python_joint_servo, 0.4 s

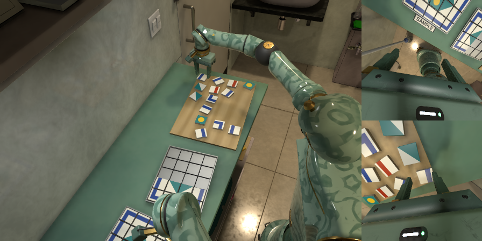R joints 119 63 -109 47 -116 109 -118, 545 -614 901, 0 1 -100, 92 -40 -1, 52. L joints 152 48 -111 102 164 -121 93, 477 250 1087, 1 0 -100, 1 -100 0, 110. Torso joints 200. Base. Camera 390 454 1801, 17 -64 -75, -98 -18 -8
right.servo_j([2.070, 1.094, -1.899, 0.828, -2.022, 1.904, -2.057])
right.gripper.move(0.052)
left.servo_j([2.645, 0.836, -1.936, 1.784, 2.858, -2.119, 1.629])
left.gripper.move(0.110)
torso.move(0.200)
base.move(0.000, 0.000, 0.000)

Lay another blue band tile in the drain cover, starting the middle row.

right.servo_j([2.035, 1.046, -1.902, 0.703, -2.001, 1.889, -2.158])
left.servo_j([2.645, 0.835, -1.936, 1.783, 2.859, -2.119, 1.629])
